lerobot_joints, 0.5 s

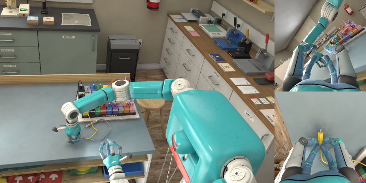R joints 63 42 -61 56 76 -88 155, 560 -343 33, -9 -5 -99, -65 -75 10, 8, tips 0 -14 122, 14 0 122, 0 7 119, -8 0 119. L joints 60 20 -83 82 -133 -33 -74, 416 -153 183, 8 -96 26, -100 -8 0, 30, tips 0 22 123, 22 0 123, 0 -21 124, -22 0 123. Torso joints 511. Base. Camera 623 744 1123, -27 -78 -56, -96 24 12
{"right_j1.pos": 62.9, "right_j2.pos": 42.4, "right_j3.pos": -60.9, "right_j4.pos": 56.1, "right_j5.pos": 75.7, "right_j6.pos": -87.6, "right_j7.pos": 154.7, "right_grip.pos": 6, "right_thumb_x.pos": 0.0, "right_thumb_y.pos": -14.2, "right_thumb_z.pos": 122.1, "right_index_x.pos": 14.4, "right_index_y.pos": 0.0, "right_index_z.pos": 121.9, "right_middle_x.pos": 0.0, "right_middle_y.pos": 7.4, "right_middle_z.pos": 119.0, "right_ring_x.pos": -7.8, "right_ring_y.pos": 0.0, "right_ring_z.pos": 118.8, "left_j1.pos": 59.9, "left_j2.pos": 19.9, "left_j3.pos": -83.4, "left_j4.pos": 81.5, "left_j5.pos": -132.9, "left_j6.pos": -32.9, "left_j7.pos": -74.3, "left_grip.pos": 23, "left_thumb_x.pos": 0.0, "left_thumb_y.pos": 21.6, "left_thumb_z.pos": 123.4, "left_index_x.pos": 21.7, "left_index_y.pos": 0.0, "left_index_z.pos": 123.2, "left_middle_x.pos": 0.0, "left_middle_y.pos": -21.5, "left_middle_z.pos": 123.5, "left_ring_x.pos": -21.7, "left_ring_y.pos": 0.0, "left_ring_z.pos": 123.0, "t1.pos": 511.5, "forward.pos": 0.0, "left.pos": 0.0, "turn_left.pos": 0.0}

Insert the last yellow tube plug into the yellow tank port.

{"right_j1.pos": 65.0, "right_j2.pos": 56.6, "right_j3.pos": -57.6, "right_j4.pos": 80.9, "right_j5.pos": 82.1, "right_j6.pos": -94.2, "right_j7.pos": 137.8, "right_grip.pos": 0, "right_thumb_x.pos": 0.0, "right_thumb_y.pos": -5.0, "right_thumb_z.pos": 117.1, "right_index_x.pos": 0.6, "right_index_y.pos": 0.0, "right_index_z.pos": 114.1, "right_middle_x.pos": 0.0, "right_middle_y.pos": -0.1, "right_middle_z.pos": 114.8, "right_ring_x.pos": -0.1, "right_ring_y.pos": 0.0, "right_ring_z.pos": 114.2, "left_j1.pos": 59.8, "left_j2.pos": 19.8, "left_j3.pos": -83.5, "left_j4.pos": 81.5, "left_j5.pos": -132.9, "left_j6.pos": -33.0, "left_j7.pos": -74.3, "left_grip.pos": 24, "left_thumb_x.pos": 0.0, "left_thumb_y.pos": 21.0, "left_thumb_z.pos": 123.4, "left_index_x.pos": 21.8, "left_index_y.pos": 0.0, "left_index_z.pos": 123.2, "left_middle_x.pos": 0.0, "left_middle_y.pos": -21.6, "left_middle_z.pos": 123.5, "left_ring_x.pos": -21.4, "left_ring_y.pos": 0.0, "left_ring_z.pos": 123.0, "t1.pos": 511.8, "forward.pos": -0.1, "left.pos": 0.0, "turn_left.pos": 0.0}
